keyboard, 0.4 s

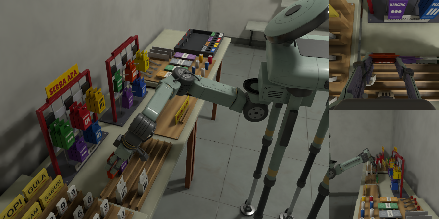R -191 838 801, -47 87 17, 35 1 94, 51. Base. Camera 1729, 0 59 81, 100 0 0

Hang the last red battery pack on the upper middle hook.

> d10 r74 w42 x1
